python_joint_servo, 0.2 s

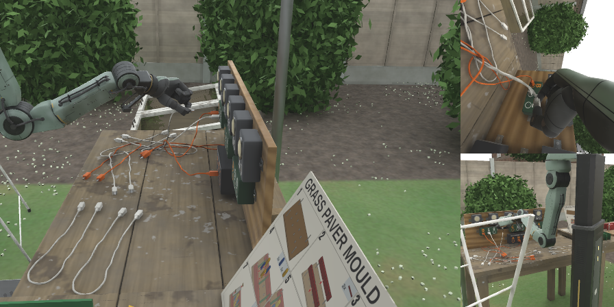R joints 26 9 109 30 -59 -89, 680 -202 188, 63 -49 -60, 69 72 12, 1, tips 21 41 129, 25 69 132, 8 54 75, -13 52 67. Torso joints 659. Base. Camera -85 -1376 613, 58 72 -38, 79 -62 3
arm.servo_j([0.457, 0.166, 1.900, 0.532, -1.034, -1.551])
arm.gripper.move(0.001)
arm.move_thumb(0.021, 0.041, 0.129)
arm.move_index(0.025, 0.069, 0.132)
arm.move_middle(0.008, 0.054, 0.075)
arm.move_ring(-0.013, 0.052, 0.067)
torso.move(0.659)
base.move(0.000, 0.000, 0.000)

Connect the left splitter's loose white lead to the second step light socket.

arm.servo_j([0.501, 0.273, 1.812, 0.712, -1.145, -1.692])
arm.gripper.move(0.000)
arm.move_thumb(0.026, 0.068, 0.113)
arm.move_index(0.030, 0.044, 0.114)
arm.move_middle(0.008, 0.055, 0.076)
